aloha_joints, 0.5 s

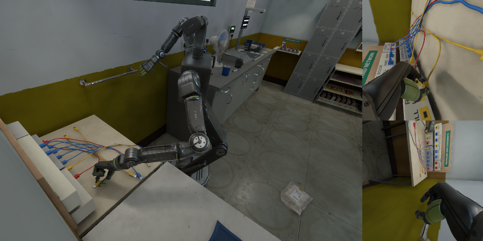R joints -25 134 3 131 -57 -10 109, 445 -217 248, 68 -7 -73, 9 100 -1, 13, tips 15 27 125, 15 67 125, 6 44 74, -10 40 66, -22 39 59. L joints -33 53 28 93 64 -28 -63, 384 619 50, 35 58 -73, -86 51 -1, 3, tips 17 -33 124, 16 -58 125, 6 -45 62, -10 -43 55, -22 -42 50. Torso joints 427. Base. Camera 11 1014 763, 5 -80 -59, -99 -13 9
[-0.578, 0.933, 0.493, 1.620, 1.117, -0.484, -1.092, 0.03, 0.017, -0.033, 0.124, 0.016, -0.058, 0.125, 0.006, -0.045, 0.062, -0.010, -0.043, 0.055, -0.022, -0.042, 0.050, -0.445, 2.342, 0.053, 2.292, -0.988, -0.167, 1.901, 0.14, 0.015, 0.027, 0.125, 0.015, 0.067, 0.125, 0.006, 0.044, 0.074, -0.010, 0.040, 0.066, -0.022, 0.039, 0.059, 0.427, 0.000, 0.000, 0.000]

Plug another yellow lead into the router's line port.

[-0.571, 0.947, 0.486, 1.610, 1.127, -0.486, -1.098, 0.00, 0.018, -0.049, 0.119, 0.018, -0.043, 0.119, 0.006, -0.045, 0.062, -0.010, -0.043, 0.055, -0.022, -0.042, 0.051, -0.445, 2.343, 0.053, 2.292, -0.988, -0.167, 1.901, 0.13, 0.015, 0.028, 0.124, 0.015, 0.067, 0.125, 0.006, 0.043, 0.074, -0.010, 0.040, 0.066, -0.021, 0.039, 0.060, 0.427, 0.000, 0.000, 0.000]
